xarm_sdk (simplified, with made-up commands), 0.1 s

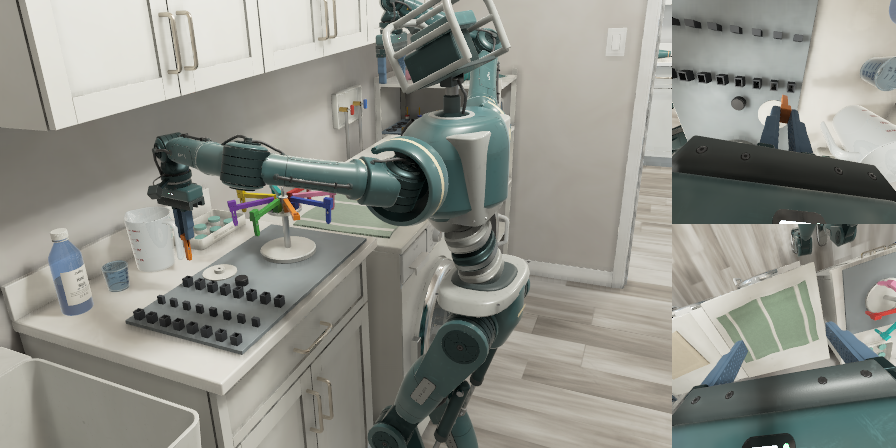R 346 -331 418, 0 0 -100, 0 100 0, 110. L 549 357 153, 1 -1 -100, 100 -3 1, 13. Base. Camera -471 1254 680, 51 -77 -37, -85 -53 -6
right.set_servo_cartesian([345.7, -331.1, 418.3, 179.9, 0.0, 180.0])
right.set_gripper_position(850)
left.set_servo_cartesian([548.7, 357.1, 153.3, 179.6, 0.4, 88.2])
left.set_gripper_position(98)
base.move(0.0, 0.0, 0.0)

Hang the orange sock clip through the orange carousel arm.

right.set_servo_cartesian([345.6, -330.8, 418.6, 180.0, 0.0, 180.0])
left.set_servo_cartesian([512.0, 345.2, 167.8, 179.4, 0.0, 70.4])
left.set_gripper_position(0)
base.move(-0.1, 0.1, 0.0)
